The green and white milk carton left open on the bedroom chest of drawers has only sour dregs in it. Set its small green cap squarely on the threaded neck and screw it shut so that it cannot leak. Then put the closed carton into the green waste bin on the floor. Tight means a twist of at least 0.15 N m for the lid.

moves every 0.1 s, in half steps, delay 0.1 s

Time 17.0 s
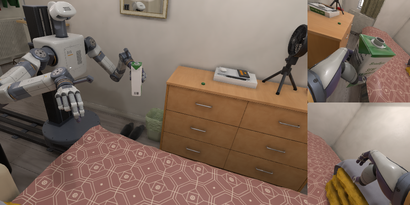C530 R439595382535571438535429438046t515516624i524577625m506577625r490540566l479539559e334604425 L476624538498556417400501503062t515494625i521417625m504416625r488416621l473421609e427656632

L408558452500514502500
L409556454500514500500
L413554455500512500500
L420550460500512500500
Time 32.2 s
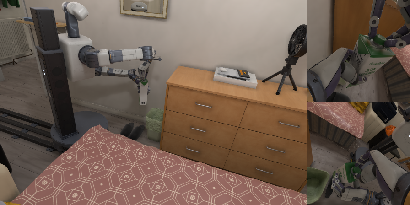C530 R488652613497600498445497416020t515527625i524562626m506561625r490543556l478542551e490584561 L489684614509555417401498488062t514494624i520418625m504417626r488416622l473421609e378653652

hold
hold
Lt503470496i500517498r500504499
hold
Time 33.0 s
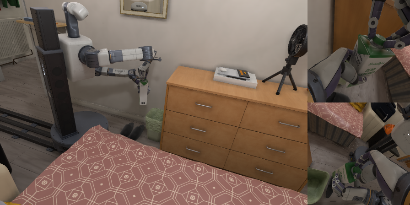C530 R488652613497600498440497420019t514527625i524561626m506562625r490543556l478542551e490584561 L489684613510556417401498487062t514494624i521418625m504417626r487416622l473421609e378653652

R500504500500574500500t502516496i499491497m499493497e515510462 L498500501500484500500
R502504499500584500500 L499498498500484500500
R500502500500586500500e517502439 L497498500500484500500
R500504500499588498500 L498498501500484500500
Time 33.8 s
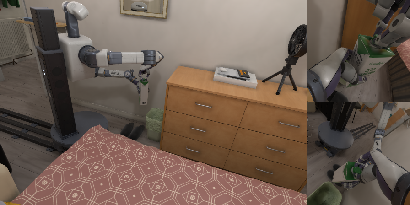C530 R488652614498600499402498522019t513527624i525561625m505561625r490543556l478542551e496585537 L488684614527556422406498466062t514494624i521418625m504417626r487416622l473421609e370658652

R503502500500588500500t504516496 L498498501500484500500
R502502499500586500500 L497496500500484500500
R502502499499586498500e493478433 L497498500501482502500e484516484
R502504499499586498500 L499498498503482500500
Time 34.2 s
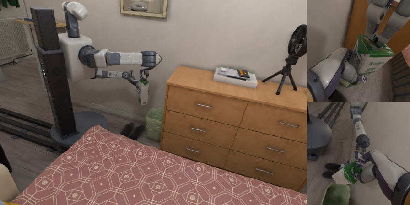C530 R488653614498600500426499567019t514527624i525561625m505561625r490543556l478542551e496583526 L488684614535556424410498457062t515494624i521418625m504417626r487416621l473421609e368660650

R501502502500586500500e488454455 L500498500502484499500
R500502500500576500500 L500498500500486500500
R500502500502566499500 L497496500500488500500
R502502499499560498500 L497498500500488500500
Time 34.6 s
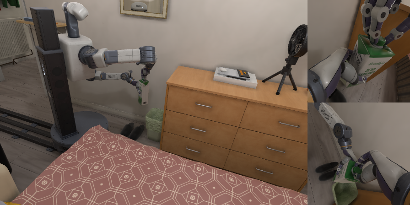C530 R488653614499600500477500597019t514527624i525561625m505561624r490543556l478542551e493572517 L489684614543556429415498447062t515494624i521418625m504416626r487416621l473421609e365664644

R500502497500556500500e489454509 L498498501500490500500
R499502498497552500500e496484501 L499498498500490500500
R499504498497552500500e504518492 L499498498500490500500
R502504499499554498500e507536489 L499498498500488500500
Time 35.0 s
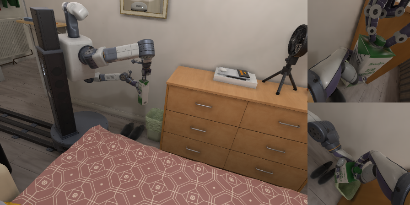C530 R488653614498600499509501600019t514527624i525561625m505561624r490543556l478542551e492566517 L488684614547556432419498442062t514494624i521418625m504416626r487416621l473421609e364666640

R503504500499558498500t505516496i498491497e511552488 L498498501500488500500
R503504500499554498500e510552497 L498498501500490500500
R504502499499546498500 L498498501500492500500
R502502499499536498500 L500500500500494500500
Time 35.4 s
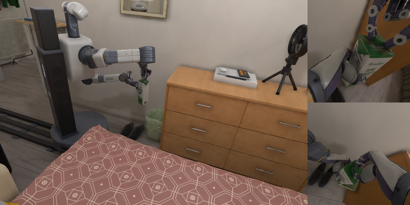C530 R488653614498600499543501590019t515527625i525561625m505561624r490543556l478542551e494574515 L488684614552556436423498436062t514494624i521418625m504416626r487416621l473421609e362668635

R502502499499528498500 L500498500500494500500
R502502499499518498500 L500498500
Rt502516496m500495498
hold
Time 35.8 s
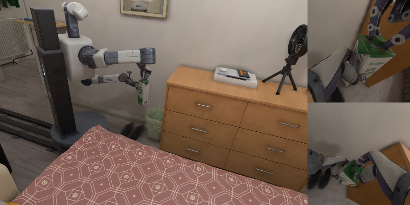C530 R489653614499600500558501582019t516527625i525561625m505560624r490543556l478542551e494576517 L488684614554556437425498434062t514494624i521418625m504416626r487416621l473421609e362669632

hold
R500502500500514500500t502520495i497489497m500493498
R500502500500532500500t503530490i496484494m500489495r500500501 Lt504471496i500517498m500509498r500505500
R499502498500554500500t504533487i496482493m500487494
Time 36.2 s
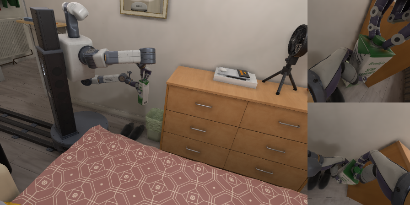C530 R489653614499600500562501578019t515527625i524561626m505561625r490543556l478542551e494576518 L488684614554556437425498434062t515494624i521418625m504416626r487416621l473421609e362669632

R500502497497568500500t505533487i497481492m500486493r500501500e507500555
R500504497497576500500
R500502500497580500500i496481492r500500499
R499504498497580500500e499502579
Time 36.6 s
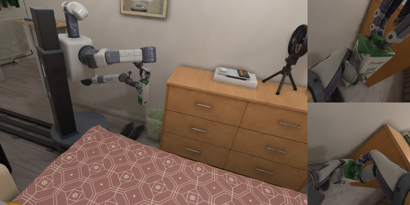C530 R489653613499600500590501543017t514528624i526560625m506560624r490543556l478542551e495577527 L488684614554556437425498434062t516494624i521418626m504417625r487417622l473421609e362669631

R499502498497578500500
R499502498499570498500
R499502498499560498500t511533487
R500502497497550500500e493504545
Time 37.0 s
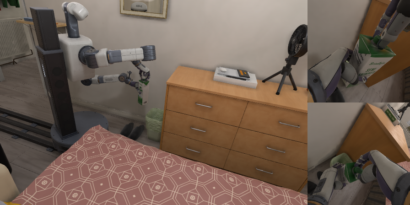C530 R489653613499600500600501494017t509529624i524560625m506562625r490543556l478542551e495578541 L488684614554556437425498434062t515494624i521418626m504417625r487416622l473421609e362669632

R499502498497540500500t515532487m499484493
R499502498497532500500
R499502498498524501500
R500502500498514501500t515533487m499483492
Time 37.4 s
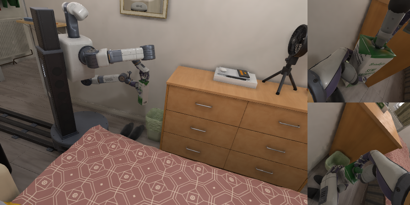C530 R489653613499600500595501469017t509528624i524559625m507562625r490543556l478542551e494579548 L488684614554556437425498434062t514495624i521418626m504417625r487416622l473421609e362669632

hold
Rt517533486
hold
hold
